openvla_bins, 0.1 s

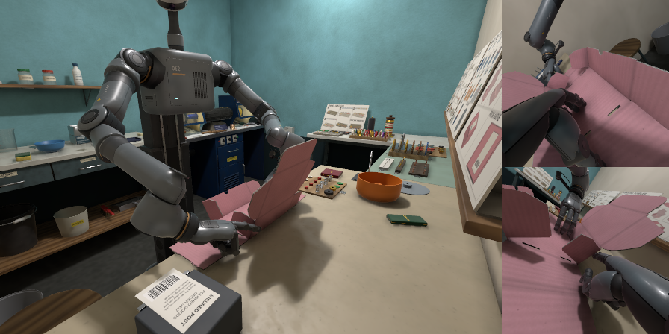R -54 222 593, 27 88 39, 89 -38 24, 0, tips 35 77 95, 33 142 97, 6 40 65, -13 38 59. L 81 128 827, 7 97 22, 64 -21 74, 96, tips 17 11 122, 29 -106 123, 6 -107 125, -18 -106 121. Base. Camera 1204, -1 -96 -30

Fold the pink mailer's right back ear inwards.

115 127 128 127 137 133 0 128 128 128 128 128 128 128 128 128 128 128 128 128 128 128 128 128 128 229 128 128 128 128 128 128 128 128 128 128 128 128 128 128 128
